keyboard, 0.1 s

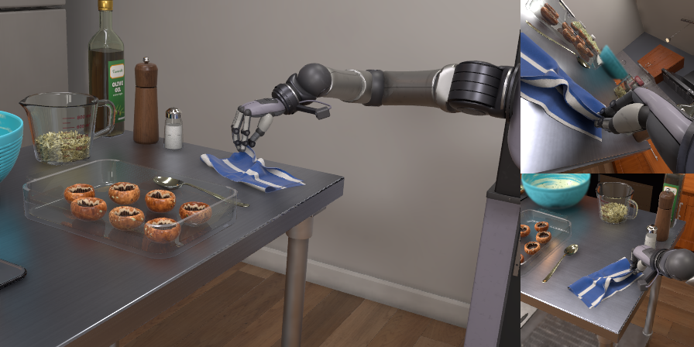R -16 366 1327, -35 92 -17, -84 -39 -39, 0, tips 12 32 106, 19 41 105, 3 39 106, -10 38 102. Camera 1328, 2 30 95, 100 -5 0

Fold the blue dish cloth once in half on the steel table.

> a4 w3 q3 j1
